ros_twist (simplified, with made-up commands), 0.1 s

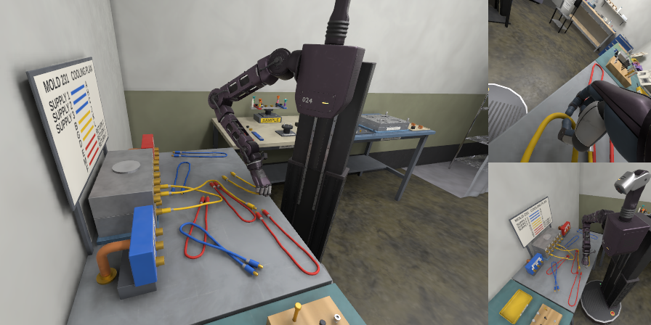R 188 -123 31, -4 2 -100, 40 92 0, 1, tips 15 26 90, 16 43 92, 5 37 53, -9 36 47, -18 35 43. Base. Camera 913 235 572, -76 -48 -44, -56 82 7

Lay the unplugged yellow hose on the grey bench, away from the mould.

twist: {linear: {x: 0.015, y: 0.027, z: -0.058}, angular: {x: 0.00, y: 0.00, z: 0.00}}
gripper: {position: 0.000}
thumb: {thumb_x: 0.000, thumb_y: 0.000, thumb_z: 0.000}
index: {index_x: 0.000, index_y: 0.000, index_z: 0.000}
middle: {middle_x: 0.000, middle_y: 0.000, middle_z: 0.000}
ring: {ring_x: 0.000, ring_y: 0.000, ring_z: 0.000}
little: {little_x: 0.000, little_y: 0.000, little_z: 0.000}
cmd_vel: {linear: {x: 0.000, y: 0.000}, angular: {z: 0.00}}
